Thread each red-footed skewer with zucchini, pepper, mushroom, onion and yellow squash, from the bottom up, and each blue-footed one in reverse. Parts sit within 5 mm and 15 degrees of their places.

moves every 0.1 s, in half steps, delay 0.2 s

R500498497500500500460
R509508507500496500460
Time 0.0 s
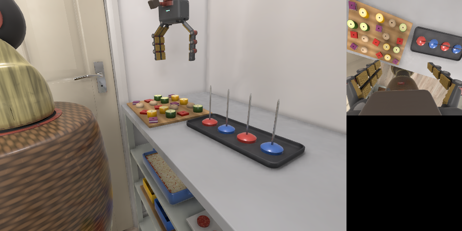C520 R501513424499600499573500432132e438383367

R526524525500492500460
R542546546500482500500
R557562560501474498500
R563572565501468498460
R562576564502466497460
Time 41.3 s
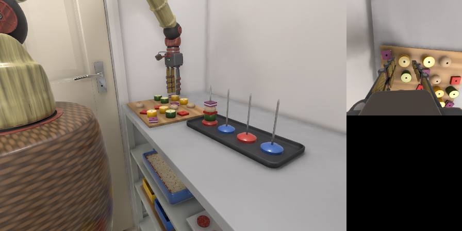C520 R501555497500600500554500416049e458423422

R501510498
R501524498500500500486
R500534497
R501530498
R500518497
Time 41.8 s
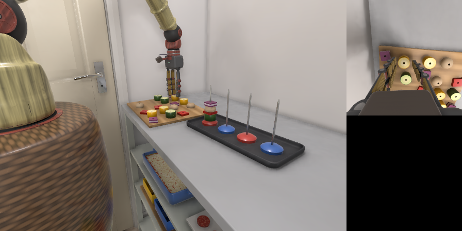C520 R501559497500600500554500416049e459426424

hold
hold
hold
R500498497500500500494
hold
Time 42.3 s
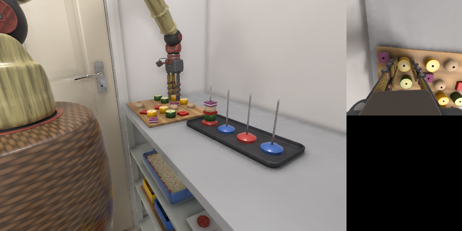C520 R501562497500600500554500416038e459427425

hold
R501468496
R503438490
R512412466
R522412433
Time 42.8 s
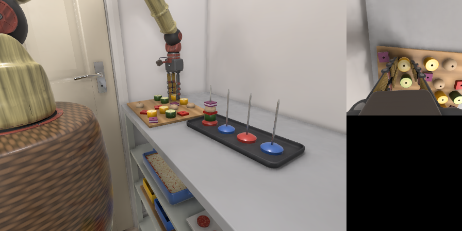C520 R501557497500600500554500416038e459424423

R532422411
R538434400
R540448394
R542452393
R540456391
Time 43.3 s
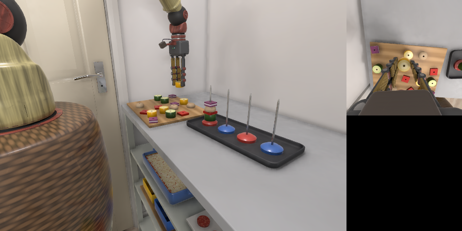C520 R509539476500600501554501416038e458408406

R541456390
R541456390
R542456388
R542460388
R544466387
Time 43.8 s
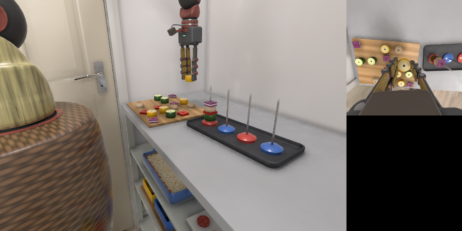C520 R519528449500600501554501416038e458398388

R545480385
R544494387
R536506403
R526512426498500499500
R515508458
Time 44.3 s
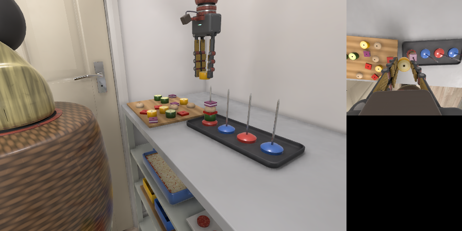C520 R529524424499600501554501416038e458393377

hold
hold
hold
hold
hold
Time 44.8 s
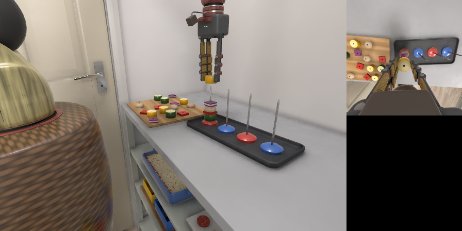C520 R531526417500600500554500416038e459393373

R497496498
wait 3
R498506499
R498516499
R498524499
R498526499
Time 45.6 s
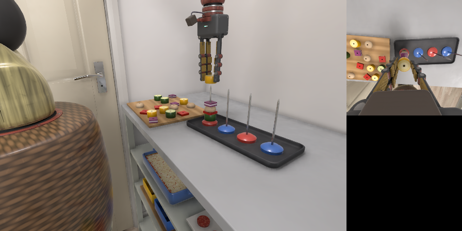C520 R531526417500600500554500416038e459393373

R498542499
R497558498500500500513
R498562499
R500548500
R498526499
